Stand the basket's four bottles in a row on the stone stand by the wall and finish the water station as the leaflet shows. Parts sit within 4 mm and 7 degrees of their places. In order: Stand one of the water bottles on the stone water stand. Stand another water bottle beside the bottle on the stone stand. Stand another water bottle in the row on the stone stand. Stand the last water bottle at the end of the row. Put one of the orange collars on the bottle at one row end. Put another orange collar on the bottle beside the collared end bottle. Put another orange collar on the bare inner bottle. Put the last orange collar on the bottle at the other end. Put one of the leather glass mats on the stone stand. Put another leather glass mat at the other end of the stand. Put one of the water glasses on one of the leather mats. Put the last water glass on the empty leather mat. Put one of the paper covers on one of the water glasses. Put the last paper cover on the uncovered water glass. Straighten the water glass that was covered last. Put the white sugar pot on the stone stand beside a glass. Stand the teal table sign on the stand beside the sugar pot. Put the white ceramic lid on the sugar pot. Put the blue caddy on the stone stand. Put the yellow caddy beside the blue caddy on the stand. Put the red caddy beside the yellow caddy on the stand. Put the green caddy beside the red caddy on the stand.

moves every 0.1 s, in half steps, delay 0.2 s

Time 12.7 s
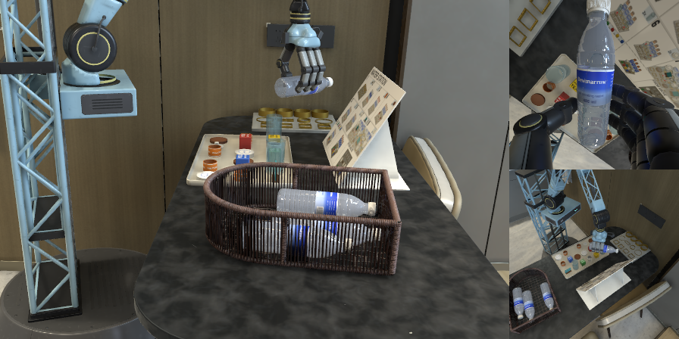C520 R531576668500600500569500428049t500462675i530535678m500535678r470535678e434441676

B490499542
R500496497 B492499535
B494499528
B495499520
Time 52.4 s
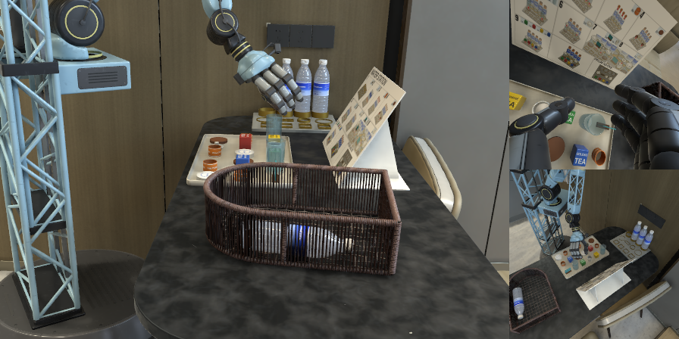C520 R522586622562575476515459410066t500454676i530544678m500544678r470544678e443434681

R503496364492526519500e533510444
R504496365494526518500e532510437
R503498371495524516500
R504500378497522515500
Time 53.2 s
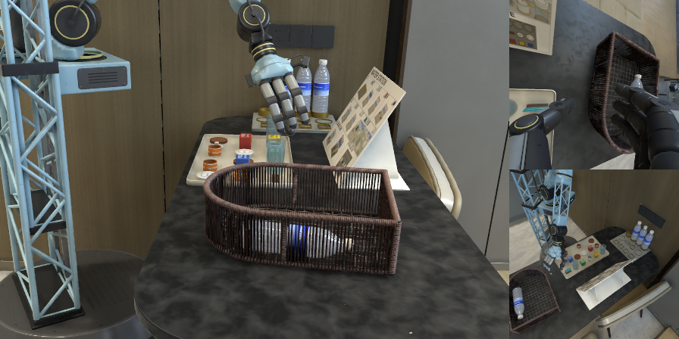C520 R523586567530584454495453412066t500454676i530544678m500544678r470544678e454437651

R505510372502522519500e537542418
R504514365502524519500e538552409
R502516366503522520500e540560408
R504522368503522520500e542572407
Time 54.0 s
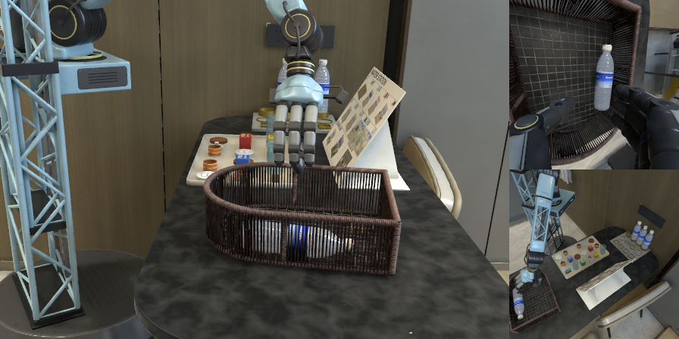C520 R523593514492589454480454414066t500454676i530544678m500544678r470544678e470463614

R500548487
R500528500
R498512501
hold
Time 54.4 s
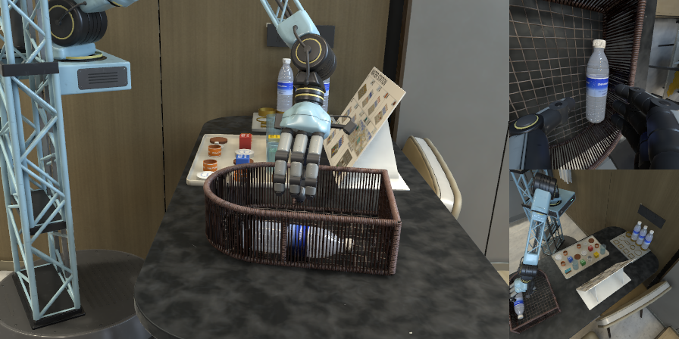C520 R523604506489589455480454414066t500454676i530544678m500544678r470544678e474471609

hold
hold
hold
R500502500
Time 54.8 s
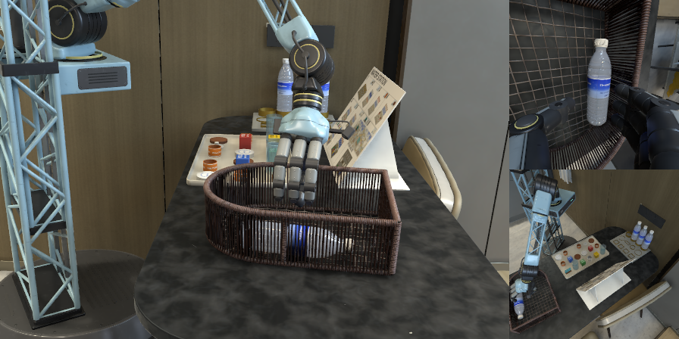C520 R523605506489588454480453414066t500454676i530544678m500544678r470544678e474471609

R499514493
R498530484
R494540479
R494542479
R497538480
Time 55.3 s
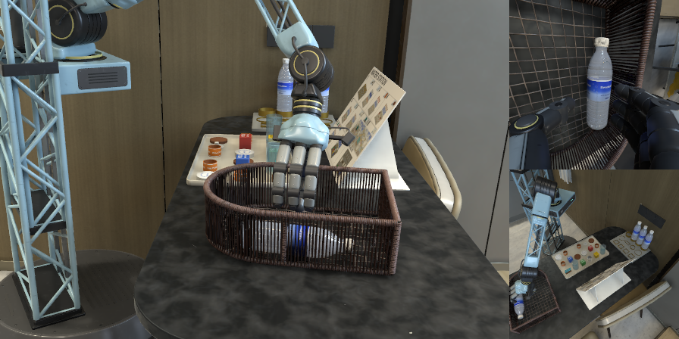C520 R522611503489588455480453414066t500454676i530544678m500544678r470544678e475476606

R496536482
R496528485
R497520492
R502506506
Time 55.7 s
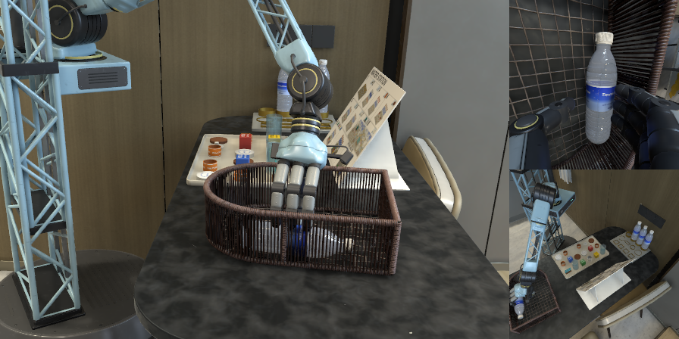C520 R522618500489588455480453414066t500454676i530544678m500544678r470544678e477482603

R504496522
R507494532
R508494529m500499500
R504490518i500499500
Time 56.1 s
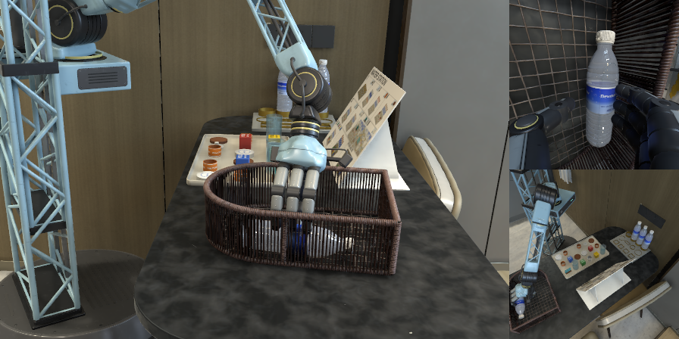C520 R523618504490588454480453414067t500454676i530544678m500544678r470545678e478481605

R498486501503500500500r500498500
R491492482507500499500r500499500
R487504470510500497500
R488514471510500497500
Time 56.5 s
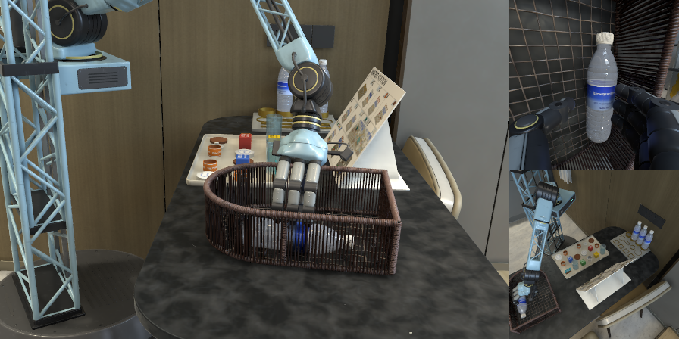C520 R522616504490589456480455413067t500454676i530544678m500544678r470543678e476479604

R491518479t500502500i500498500m500498500r500498500
R496514488t500505500i500495500m500495500r500495500
R499508496t500508500i500491500m500491500r500491500
R499502498t500511500i500489500m500489500r500489500
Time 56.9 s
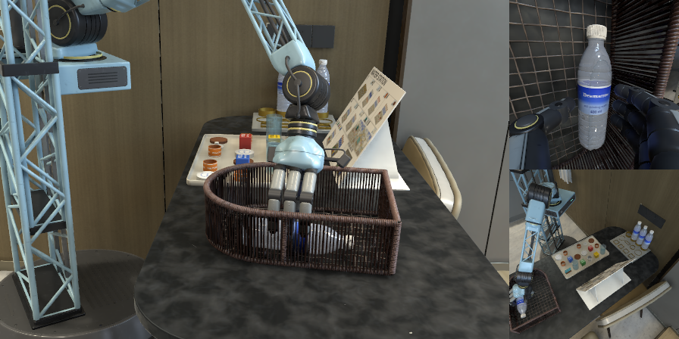C520 R521620499491591460479459411064t500455676i530542678m500542678r470542678e474481597

Rt500507500i500494500m500494500r500494500
Rt500506499i500498499m500498499r500498499
Rt500516496i500494498m500494498r500494498
Rt500525492i500489497m500489497r500489497
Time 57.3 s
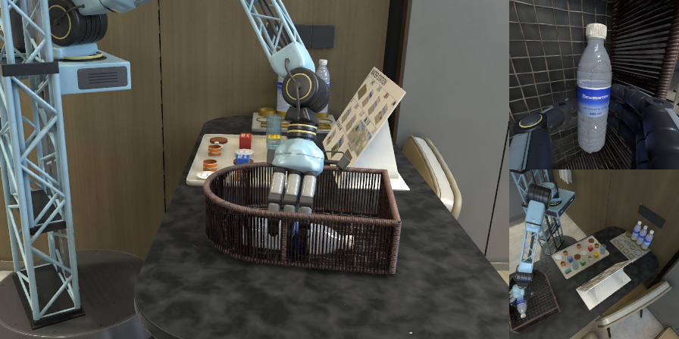C520 R521620499491591460479459411052t500460676i530535678m500535678r470536678e474481597

Rr500488497
R500494500t500525492i500486497m500486497r500486497
R499468506t500524493r500485497e487474500
R500436513t500524493e479452509
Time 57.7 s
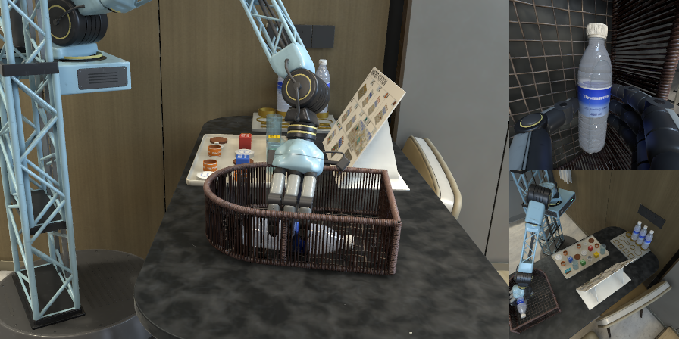C520 R521620499491591460479459411048t500463675i530534678m500534678r470535678e474481597

R500404523t500524493e474432525
R503388536499498498500e472422539
R505392562496492495500e468408563
R506404589494488489500
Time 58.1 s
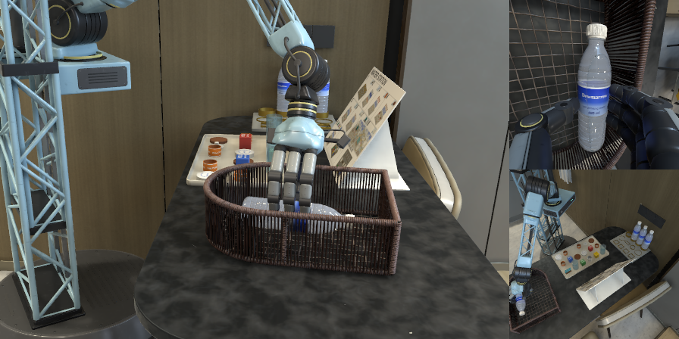C520 R521603504492591460480459411046t500464675i530533678m500533678r470533678e468468602

R513422617491484485500
R518436628489480483500
R521454625491478485500
R523462617491480485500e473450595
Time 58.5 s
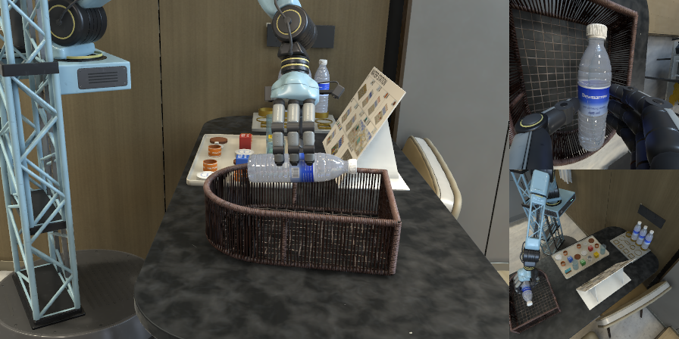C520 R524586526506588454486455412046t500464675i530533678m500533678r470533678e461448622

R522470610492482486500e478462588
R524474608495482486500
R522478607495482486500
R524478606495482486500
